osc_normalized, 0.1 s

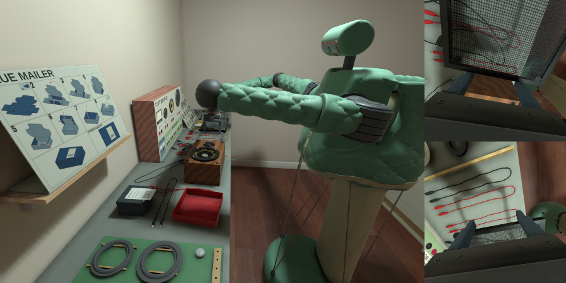R 668 -630 967, 1 -1 -100, -100 0 -1, 88. L 671 -312 967, -1 2 -100, -100 0 1, 88. Base. Camera 496 952 1443, 13 -91 -40, -99 -14 1

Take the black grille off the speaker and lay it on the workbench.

[0.001, -0.016, -0.139, 0.000, 0.000, 0.000, -0.60, 0.002, -0.013, -0.139, 0.000, 0.000, 0.000, -0.60, 0.000, 0.000, 0.000]
